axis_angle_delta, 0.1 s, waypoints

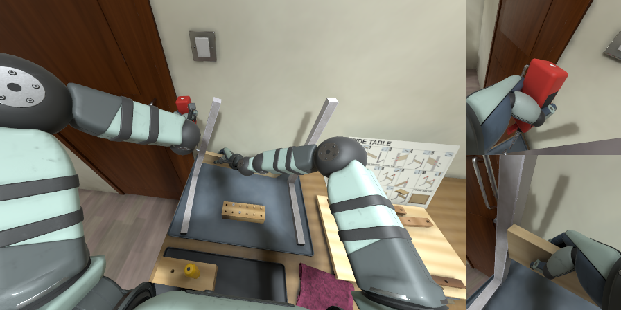R 589 129 154, 6 73 -68, 99 1 10, 10, tips 14 24 104, 18 46 105, 5 47 105, -10 49 102. L 619 205 377, 91 -33 -25, -33 -94 4, 9, tips 17 -26 101, 18 -51 104, 3 -46 100, -10 -53 101. Base. Head 6 48. Camera 134 8 700, 67 6 -74, 10 -100 0

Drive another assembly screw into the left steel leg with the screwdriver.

right position: 0.0 0.0 -0.1; rotation: 0.71 0.21 -0.67 0.9; gripper: 0.0; thumb: 0.9 4.6 -3.2; index: -0.2 -2.5 -1.5; middle: 0.0 -1.5 -0.8; ring: 0.0 -0.8 -0.4
left position: 0.1 0.0 -1.0; rotation: -0.97 -0.02 -0.24 0.7; gripper: 0.0; thumb: 0.3 -3.5 -1.8; index: -0.3 3.1 -1.5; middle: 0.0 0.2 -0.1; ring: 0.0 0.5 -0.1
base: 0.0 0.0 0.0
